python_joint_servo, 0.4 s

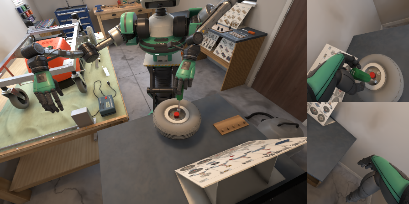R joints 64 52 -23 66 72 -87 -29, 583 -437 281, 0 0 -100, 89 46 0, 95, tips 15 -8 124, 21 102 126, 4 102 125, -12 103 122, -27 100 104. L joints 151 35 -146 120 91 -32 56, 471 103 257, 0 -1 -100, -93 37 0, 39, tips 15 -20 124, 24 -74 125, 6 -74 125, -10 -40 66, -21 -39 60. Torso joints 319. Base. Camera 1016 50 690, -72 -11 -69, -8 99 -7
right.servo_j([1.123, 0.902, -0.402, 1.157, 1.251, -1.516, -0.506])
right.gripper.move(0.095)
right.move_thumb(0.015, -0.008, 0.124)
right.move_index(0.021, 0.102, 0.126)
right.move_middle(0.004, 0.102, 0.125)
right.move_ring(-0.012, 0.103, 0.122)
right.move_little(-0.027, 0.100, 0.104)
left.servo_j([2.629, 0.610, -2.542, 2.096, 1.589, -0.559, 0.982])
left.gripper.move(0.039)
left.move_thumb(0.015, -0.020, 0.124)
left.move_index(0.024, -0.074, 0.125)
left.move_middle(0.006, -0.074, 0.125)
left.move_ring(-0.010, -0.040, 0.066)
left.move_little(-0.021, -0.039, 0.060)
torso.move(0.319)
base.move(0.000, 0.000, 0.000)

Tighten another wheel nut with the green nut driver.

right.servo_j([1.123, 0.902, -0.402, 1.156, 1.251, -1.516, -0.507])
right.move_thumb(0.015, -0.009, 0.124)
right.move_index(0.021, 0.102, 0.125)
right.move_little(-0.028, 0.102, 0.104)
left.servo_j([2.425, 0.500, -2.251, 2.036, 1.443, -1.218, 1.880])
left.move_thumb(0.014, -0.020, 0.124)
left.move_little(-0.021, -0.039, 0.059)
